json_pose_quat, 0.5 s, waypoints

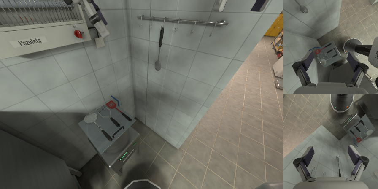R 457 -286 1614, 0 0 -100, 0 100 0, 96. L 525 83 1565, 20 -38 -90, -97 -22 -12, 96. Camera 137 -7 1628, 73 -5 -68, -8 -100 0
{"right": {"position": [0.457, -0.286, 1.614], "rotation": [0.000, 0.000, -1.000, 0.000], "gripper": 0.096}, "left": {"position": [0.525, 0.083, 1.565], "rotation": [0.088, 0.753, -0.620, 0.203], "gripper": 0.096}}

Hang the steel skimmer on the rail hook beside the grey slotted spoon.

{"left": {"position": [0.529, 0.103, 1.523], "rotation": [0.059, 0.712, -0.687, 0.136], "gripper": 0.058}}
